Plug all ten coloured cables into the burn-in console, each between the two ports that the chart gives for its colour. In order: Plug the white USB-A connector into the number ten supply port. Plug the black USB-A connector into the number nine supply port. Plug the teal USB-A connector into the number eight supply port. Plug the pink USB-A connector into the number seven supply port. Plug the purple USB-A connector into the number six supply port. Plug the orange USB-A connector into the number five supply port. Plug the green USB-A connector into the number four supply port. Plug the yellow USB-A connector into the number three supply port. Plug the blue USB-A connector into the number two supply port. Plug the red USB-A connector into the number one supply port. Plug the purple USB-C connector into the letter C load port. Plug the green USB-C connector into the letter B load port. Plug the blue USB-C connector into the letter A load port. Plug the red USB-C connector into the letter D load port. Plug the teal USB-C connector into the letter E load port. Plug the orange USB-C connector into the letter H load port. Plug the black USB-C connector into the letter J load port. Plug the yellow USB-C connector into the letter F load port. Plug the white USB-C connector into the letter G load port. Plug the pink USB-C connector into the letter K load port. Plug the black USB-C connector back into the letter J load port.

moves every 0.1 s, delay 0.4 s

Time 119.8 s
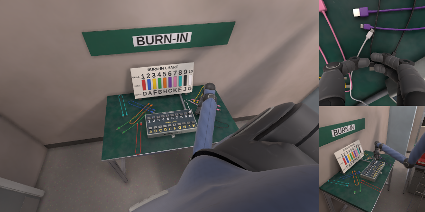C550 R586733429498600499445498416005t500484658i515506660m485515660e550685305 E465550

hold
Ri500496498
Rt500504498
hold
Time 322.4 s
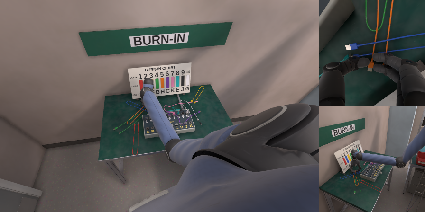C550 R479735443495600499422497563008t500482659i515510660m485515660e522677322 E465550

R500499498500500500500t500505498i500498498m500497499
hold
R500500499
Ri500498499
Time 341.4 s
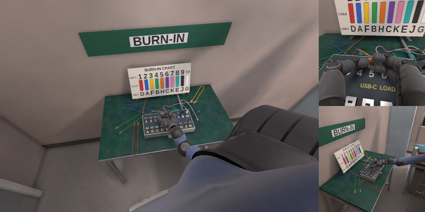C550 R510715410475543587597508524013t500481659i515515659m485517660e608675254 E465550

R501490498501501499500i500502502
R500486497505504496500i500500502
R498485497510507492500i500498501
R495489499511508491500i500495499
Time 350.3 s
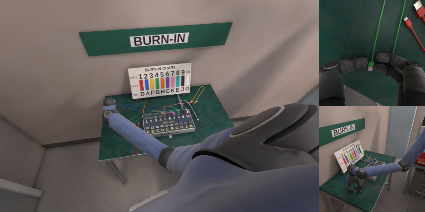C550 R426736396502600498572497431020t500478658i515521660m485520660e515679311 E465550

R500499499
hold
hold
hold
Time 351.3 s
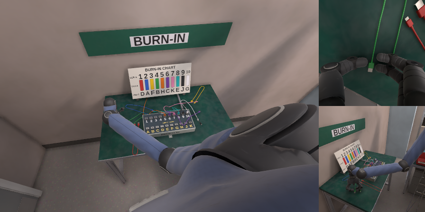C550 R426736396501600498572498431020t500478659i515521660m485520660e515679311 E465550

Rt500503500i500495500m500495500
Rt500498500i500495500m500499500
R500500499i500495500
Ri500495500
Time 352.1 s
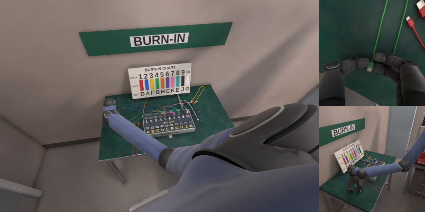C550 R425736396501600498573498432008t500482658i515511660m485514660e515679311 E465550

Rt500504499i500499499m500497499
Rt500505499i500499499
Rm500497499
Ri500498499
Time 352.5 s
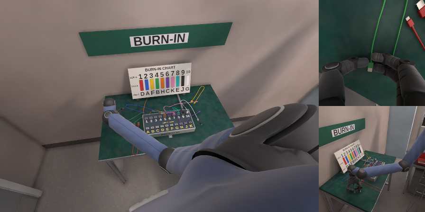C550 R425736396501600498573498432007t500481658i515506660m485514660e515679311 E465550

R500500498m500496499
hold
Rt500504498m500496498
hold
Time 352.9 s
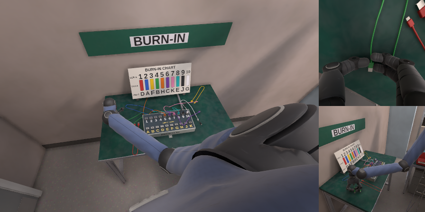C550 R425736396501600498573498432005t500483658i515506660m485513661e515679311 E465550

Rt500505498i500497498m500495498
Ri500496498
R500498499t500506498
R500496499t500506497i500496498m500494497
R500491499t500507497i500496498
R500487498
R499484499t500506497m500494497
R499483499m500493497
R500488499t500507497i500495498
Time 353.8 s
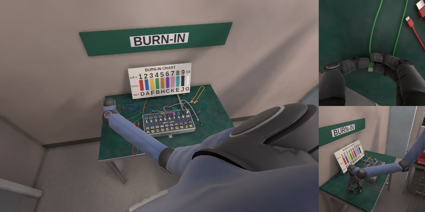C550 R425735396501600498573498432004t500483659i515505660m485513661e515679312 E465550

hold
Rt500508496i500495497m500492496
hold
R500497499
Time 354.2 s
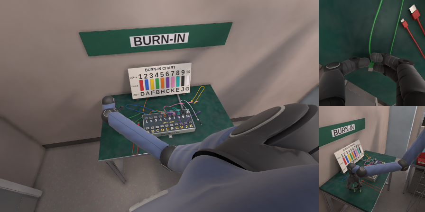C550 R425729396501600498573498432003t500483659i515505660m485513661e517679315 E465550

R500493499i500495497
R501488500t500509495i500494497m500491496
R503477502504497500500
R507467504508493501500
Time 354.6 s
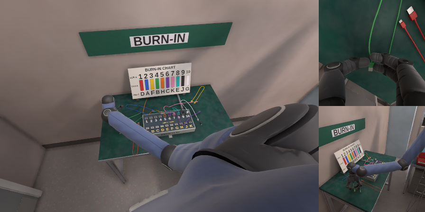C550 R425729395501600498573498432003t500484659i515504660m485514661e517679315 E465550

R515459510515486502500
R522457515522480502500
R530462520528475502500
R534471523531472502500
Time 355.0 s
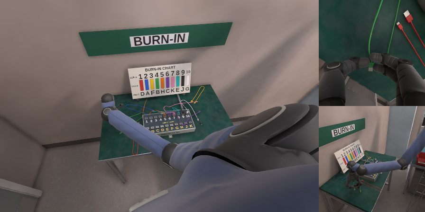C550 R426722396501600502576500434003t500484659i515504660m485514661e524678319 E465550

R532481520529474502500
R527488516525478502500t500510494i500494496m500490495
R524491514523482502500e520522427
R528493515524483502500e519519420
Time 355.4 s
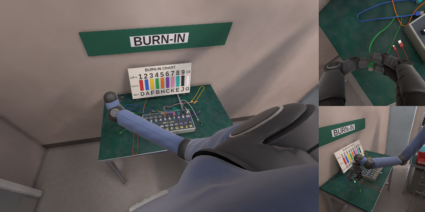C550 R436706405493593535591520465002t500484659i515503660m485514661e550679321 E465550

R534495517527483502500e538509432
R540496519529482502500e560497456
R545498520530484500500
R550499521529489499500
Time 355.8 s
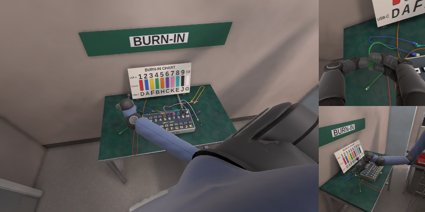C550 R446700413475576560596528504002t500484659i515503659m485513661e561686296 E465550

R553499520526496496500
R553499518521503493500e535489489
R553498511516508491500
R554497502511512490500
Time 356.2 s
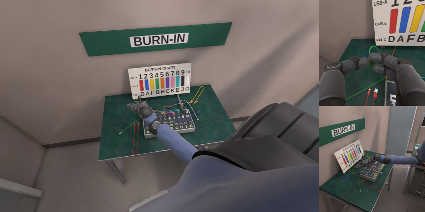C550 R463698423459549577591519536002t500484659i515502659m485513661e587683284 E465550

R547495484507513491500
R536494467505512492500e495504459
R524505461503510494500e493504458
R515520463502508496500e491503462
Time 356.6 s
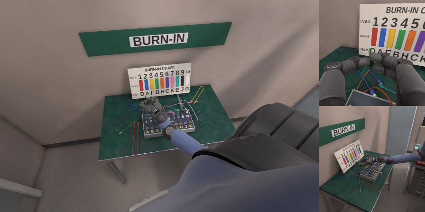C550 R485697429467531589594499535002t500484659i515502659m485513661e598680277 E465550

R509529474
R505530486501503498500
R502523494
R500515496
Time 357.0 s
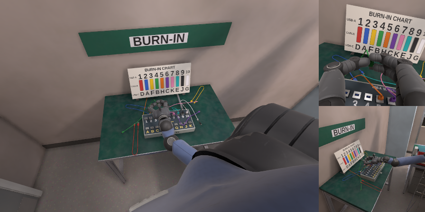C550 R499698417482529594597488522002t500484659i515502659m485513661e596681261 E465550

R500507497
hold
hold
hold
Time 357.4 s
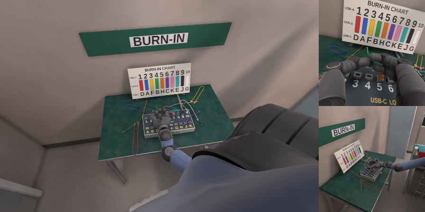C550 R501709412486528595597486518002t500484660i515502659m485513661e594681256 E465550

R501500499
hold
hold
hold
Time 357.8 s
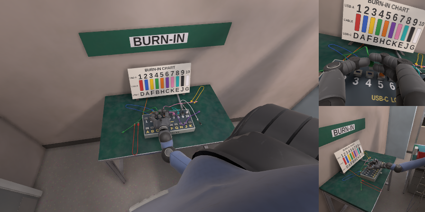C550 R501710412486528595597486518002t500484660i515502659m485513661e594681256 E465550

hold
hold
hold
hold
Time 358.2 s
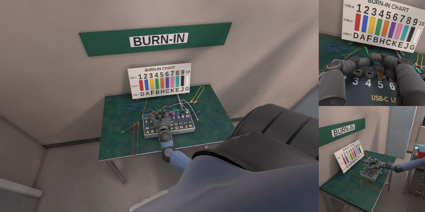C550 R501710412486528595597486518002t500484660i515502659m485513661e594681256 E465550

hold
hold
hold
hold
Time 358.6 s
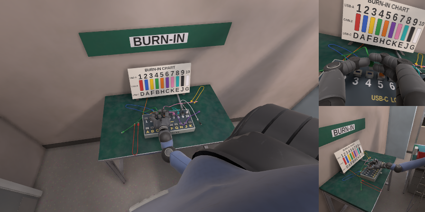C550 R501710412486528595597486518001t500484660i515502659m485513661e594681256 E465550

hold
hold
hold
hold
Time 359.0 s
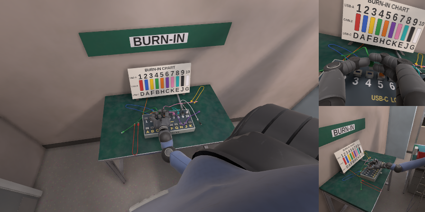C550 R501710412486528595597486518001t500484660i515502659m485513661e594681256 E465550

hold
hold
hold
hold
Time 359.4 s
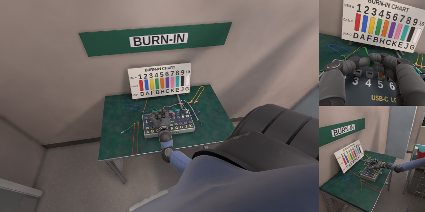C550 R501710412486528595597486518001t500484660i515502659m485513661e594681256 E465550

hold
R501500497499498502500
R502501496497496503500
R503501495496494503500
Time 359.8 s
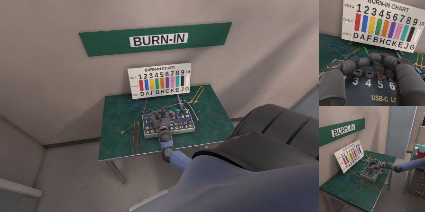C550 R501710412486528595597486518001t500484660i515502658m485513661e594681256 E465550

R503501495497494503500
R503501495497494503500
R503502495496495503500e527488508
R503502496497497502500
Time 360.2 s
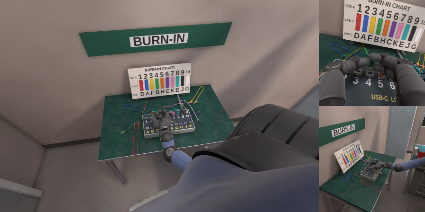C550 R502711411482530594597489522001t500484660i515502658m485513661e600679257 E465550

hold
hold
hold
R500500498501501501500
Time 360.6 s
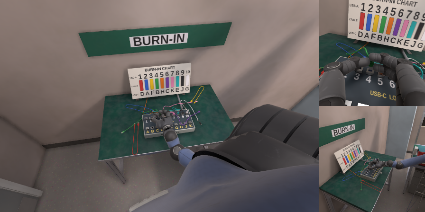C550 R502711410474534591595493530001t500484660i515501658m485513661e608675260 E465550

R500499498503503501500
R501500497504504501500
R501502496505505501500
hold
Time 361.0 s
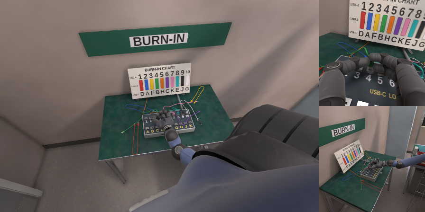C550 R502711409474534590595493530001t500484660i515501658m485513661e608675260 E465550

R500501499
hold
R499499499
hold
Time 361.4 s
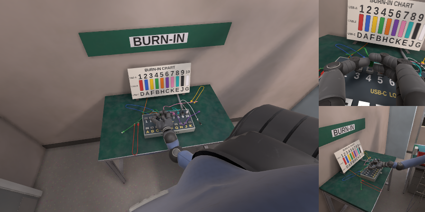C550 R502711408479529593597493524001t500484660i515501658m485513661e603678256 E465550

hold
hold
hold
hold
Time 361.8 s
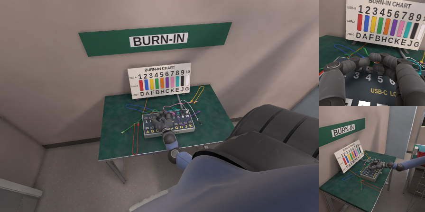C550 R502712409479528594597493524001t500484660i515501658m485513661e602678255 E465550

R500499500
R499499500
R499500500
hold
R500500500
hold
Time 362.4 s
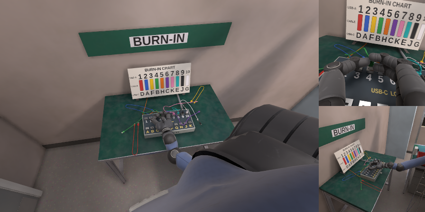C550 R502712409479528594597493524001t500484660i515501658m485513661e602678256 E465550

R500500500
hold
hold
R499500500
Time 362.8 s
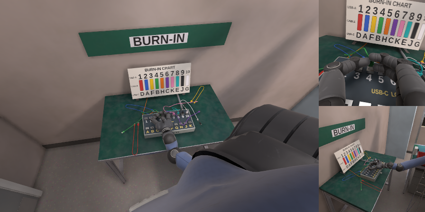C550 R502712409479528594597493524001t500484660i515501658m485513661e602678256 E465550

hold
R500498499
hold
hold
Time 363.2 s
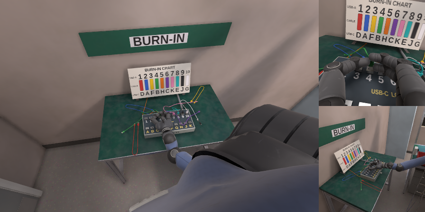C550 R502713409479528594597493524001t500484660i515501658m485513661e602678256 E465550

hold
hold
hold
hold
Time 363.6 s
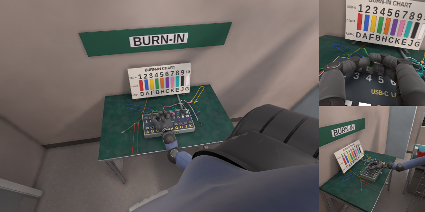C550 R502713410479528594597493524001t500484660i515501658m485513661e602678256 E465550

R500499498502499500500
R499499497503497500500
R499500497503496500500
R499500498503496501500
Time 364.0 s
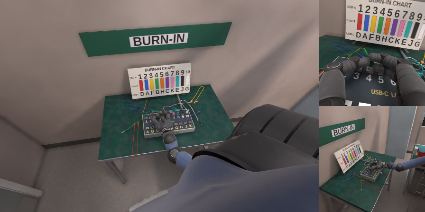C550 R502712410479528594597493524001t500484660i515501658m485513661e602678256 E465550

R499500499502497501500
R499499499501497502500
R500499500501498504500
R501499500500499505500
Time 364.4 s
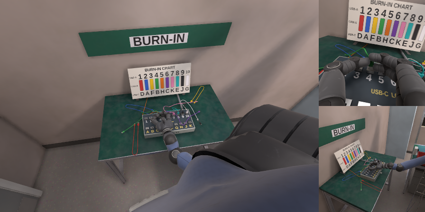C550 R502713409475525594596492527001t500484660i515501658m485513661e605677257 E465550

R501500500499500505500
R501499500499501505500
R501499500498500504500
R501500500498499503500
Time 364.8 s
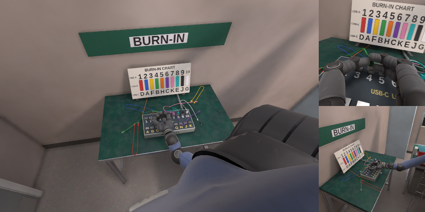C550 R502713409471522593595496530001t500484660i515501658m485513661e608675257 E465550

R501500500499500502500
R500499499499501501500
R499499499
hold
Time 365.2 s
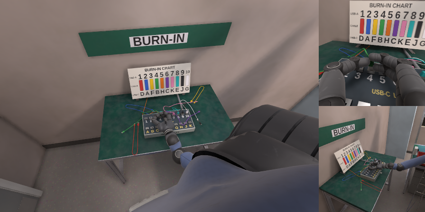C550 R503713409470523593595503530001t500484660i515501658m485513661e608675257 E465550

hold
hold
hold
R499499500498501500500
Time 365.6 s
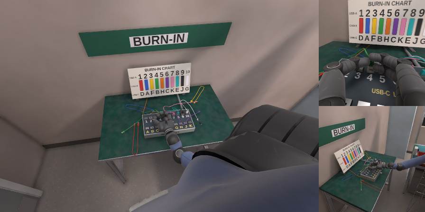C550 R503713409471523593596504529001t500484660i515501658m485513661e608675256 E465550

R499499501495502499500
R499499500492503499500
R499499500491504500500
R499499500491504500500
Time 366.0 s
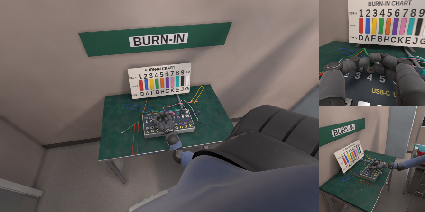C550 R503713409471524593596504529001t500484660i515501658m485513661e607676256 E465550

R499499500491503499500
R499500500492502499500
R499500499494502500500
R499501499
